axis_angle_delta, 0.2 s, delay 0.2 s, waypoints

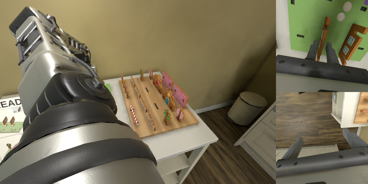R 401 46 347, 0 0 -100, 0 100 0, 110. L 84 744 89, 0 -1 -100, -99 17 0, 24. Base. Head 64 39. Camera 78 77 519, 34 70 -63, 90 -44 0

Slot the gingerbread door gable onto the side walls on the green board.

right position: 0.0 -0.1 0.0
left position: 4.5 -2.2 6.0; rotation: 0.93 -0.21 0.31 0.5
base: 0.0 0.0 0.0
